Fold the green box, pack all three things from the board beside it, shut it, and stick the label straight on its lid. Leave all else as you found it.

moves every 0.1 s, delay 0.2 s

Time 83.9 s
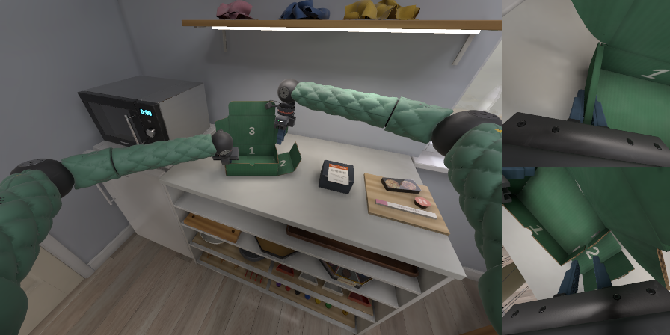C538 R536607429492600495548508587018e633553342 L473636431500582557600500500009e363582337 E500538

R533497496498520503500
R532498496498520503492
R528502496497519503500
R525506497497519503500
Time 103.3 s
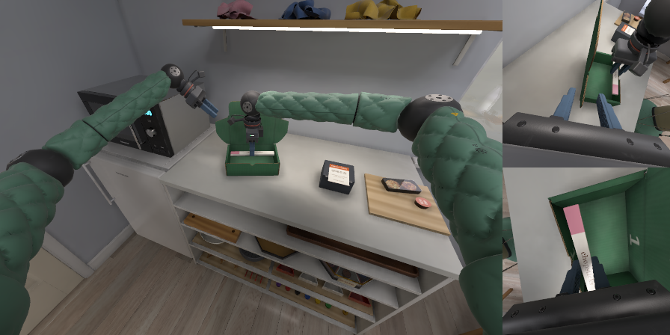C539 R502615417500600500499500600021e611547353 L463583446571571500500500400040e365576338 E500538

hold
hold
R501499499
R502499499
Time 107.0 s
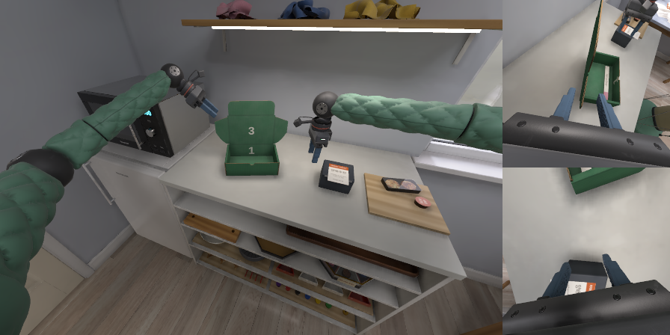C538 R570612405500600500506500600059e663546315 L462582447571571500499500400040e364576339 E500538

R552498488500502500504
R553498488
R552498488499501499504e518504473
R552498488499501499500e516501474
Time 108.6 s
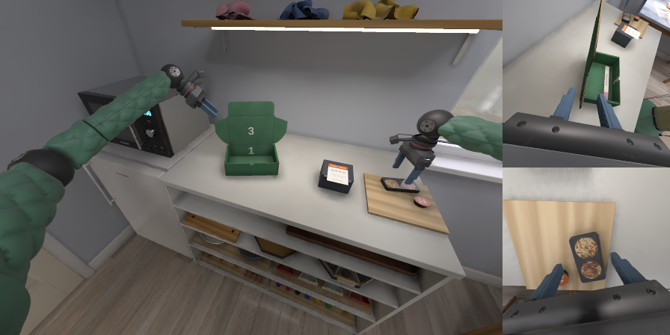C538 R652622386499600500514500599087e690554264 L462582447571571500499500400040e364576340 E500538

hold
hold
hold
hold
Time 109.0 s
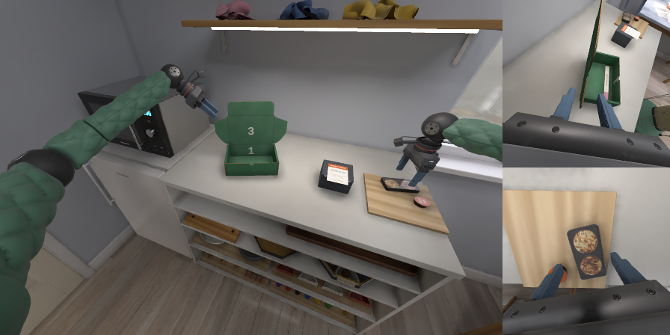C538 R653623385500600500514500599087e690554264 L462582447571571500499500400040e364576340 E500538

R498497499
hold
hold
hold
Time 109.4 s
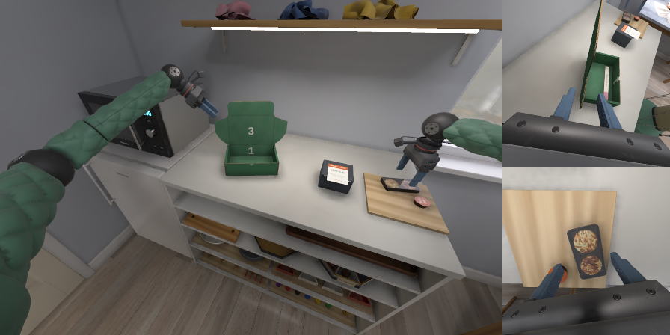C538 R653623386500600500514500599087e690554264 L462582447571571500499500400040e364576340 E500538

hold
R500513499
R501526499500501500500
R500529499
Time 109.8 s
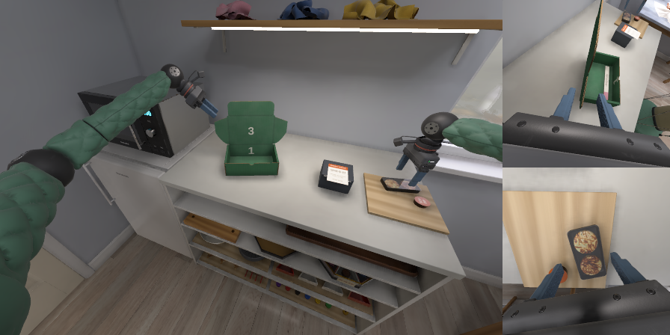C538 R653624386500600500514500599087e690554264 L462582447571571500499500400040e364576340 E500538

R499521500
R499510499
hold
hold
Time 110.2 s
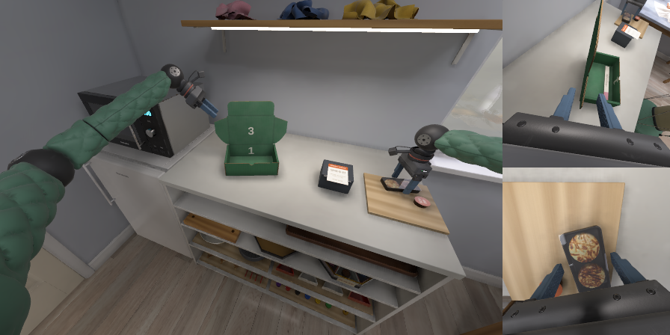C538 R653634386500600500515501599087e690556265 L462582447571571500499500400040e364576339 E500538

R499497499501500500497
hold
hold
R499498499500500500497
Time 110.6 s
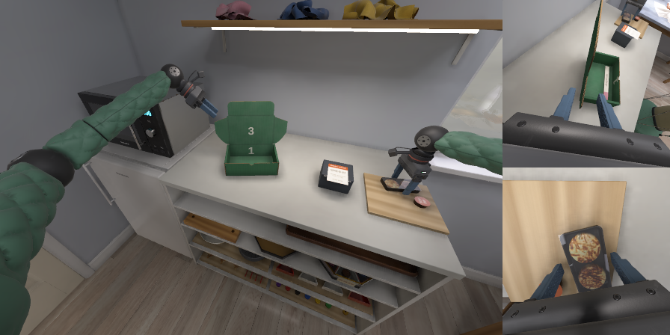C538 R653634386500600500515500599084e690556265 L462582447571571500499500400040e364576340 E500538

hold
R498498499500500500497
hold
R499498499500500500497
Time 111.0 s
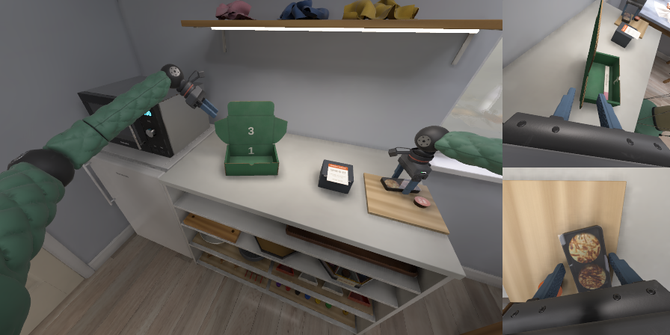C538 R653634386500600500515500599078e690556265 L462582447571571500499500400040e364576340 E500538

hold
R499498499500500499497
hold
R499498499500500500497
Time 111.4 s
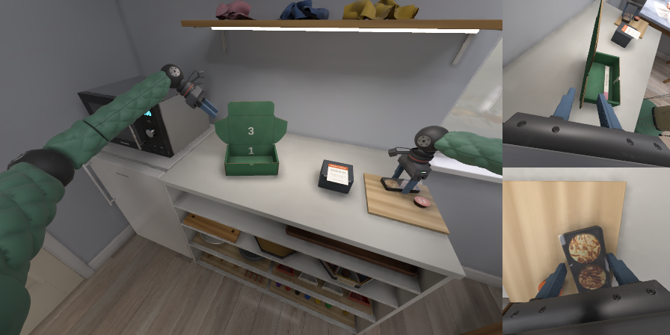C538 R653634386500600500515500599072e690556265 L462582447571571500500500400040e364576340 E500538

hold
R500498499500500500497
hold
R499497499500500500497
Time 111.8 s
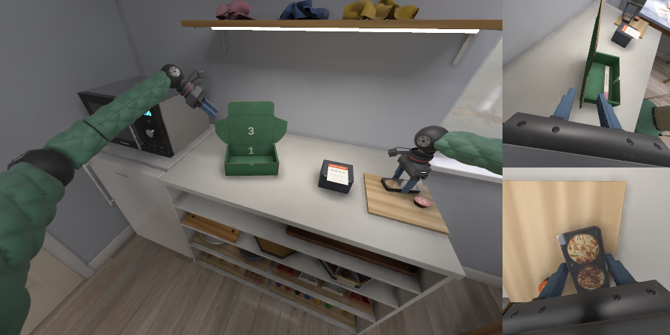C538 R653634386500600500515500599066e690556265 L462582447571571500499500400040e364576340 E500538

hold
hold
R499498499
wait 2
R498481499
R495464499e498492506 Le508502505
R485453500e497488509
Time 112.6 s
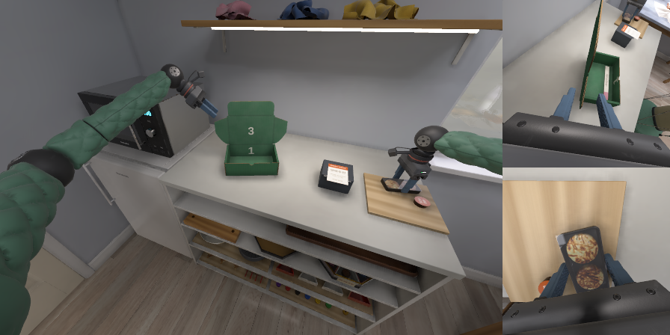C538 R653632385500600500515500599066e690556265 L462582447571571500499500400040e364576339 E500538

R475454501500499500500
R462464506
R453476512500498500500
R448487516
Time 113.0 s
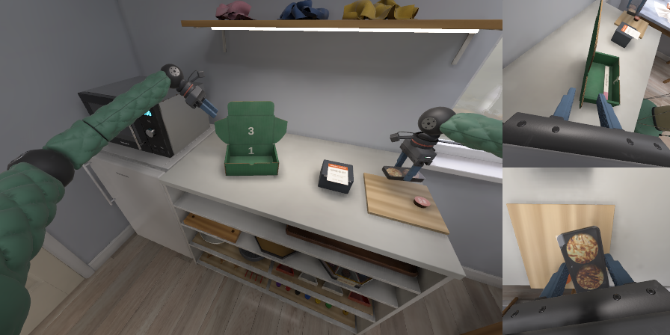C538 R644615387500600500514500599066e689552268 L462582447571571500499500400040e364576340 E500538

R447493517500499500500
R447496516500499500500e481495544
R447497514500498500500e480494543
R445498513e477495545
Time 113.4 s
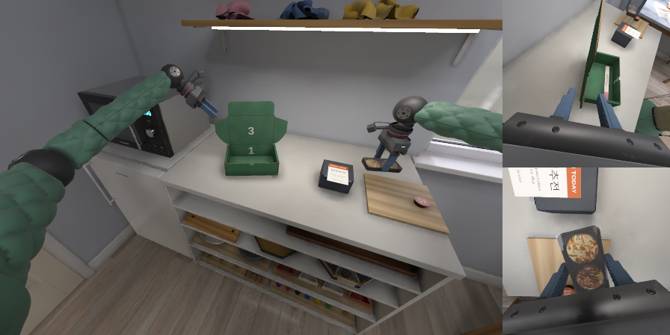C538 R623612394500600500512500599066e684550282 L462582447571571500499500400040e364576339 E500538

R445499513500498500500
R445500514
R444500514500498500500
R446500513e470499544
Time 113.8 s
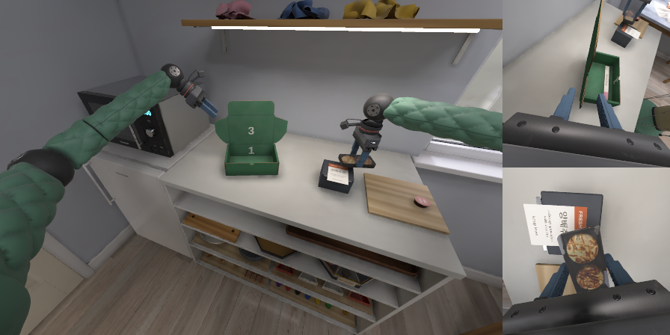C538 R600612400500600500510500600066e676548298 L462582447571571500499500400040e364576339 E500538

R446498513501498500500e469498542
R445498513e466500543
R445500513500498500500e463501543
R445499513e462499541
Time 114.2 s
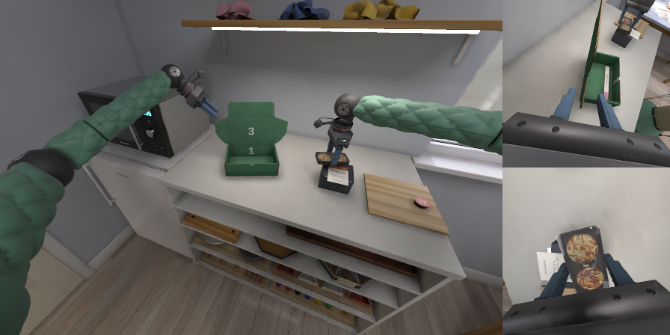C538 R578613406500600500507500600066e665547313 L462582447571571500500500400040e364576339 E500538

R445500513500499500500
R445498514501499500500
R446499513501498501500
R447500513500498501500e455503536
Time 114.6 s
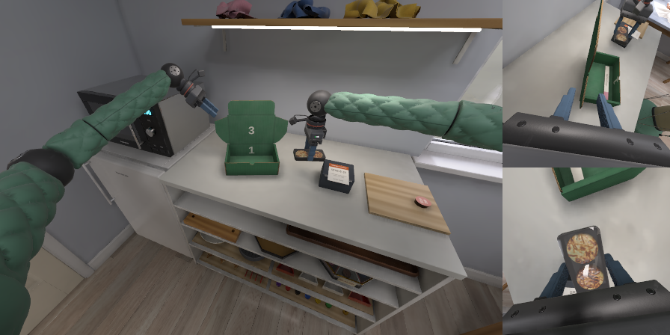C538 R556613412501600500505500600066e650546328 L462582447571571500499500400040e364576339 E500538

R447500513500498500500e454502534
R446499514e450502534
R447500513500499500500e452506530
R445499513e449506529
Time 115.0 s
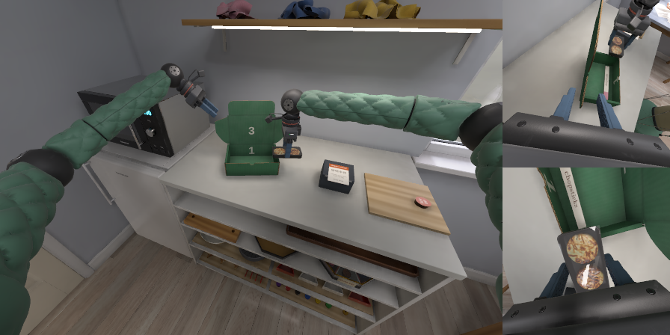C538 R534614418500600500503500600066e634546341 L463582447571571500500500400040e364576339 E500538

R448500513501498500500e448506527
R447500513501498500500e446506525
R447498513e445506523
R450499512500499501500e447509520
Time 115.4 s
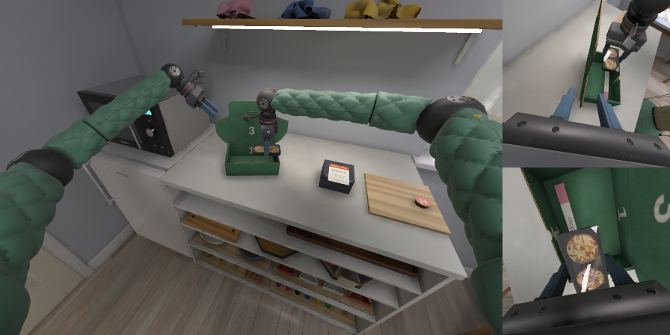C538 R512614424501600500501500600066e615546351 L463582446571571500500500400040e365576339 E500538

R457499510500498501500e451509517
R473500506
R491499501501500500500
hold
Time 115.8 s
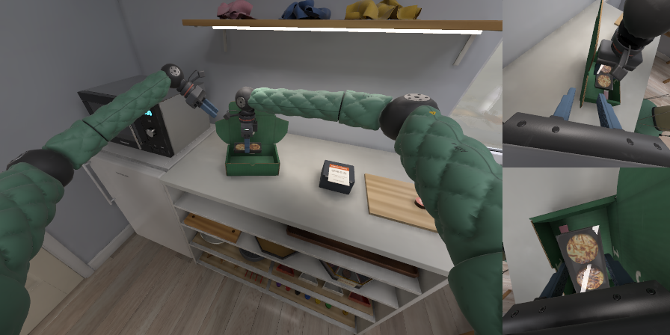C539 R494616429500600499499501600066e599548357 L463583446571571500500500400040e365576338 E500538

hold
R501498499
hold
hold
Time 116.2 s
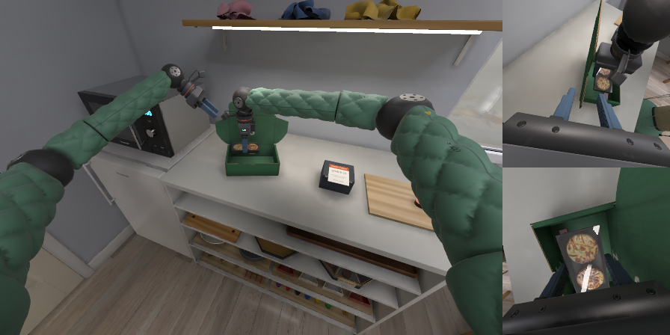C538 R494615429500600500499500600066e598548357 L463583446571571500499500400040e365576339 E500538

R502499499
hold
hold
hold
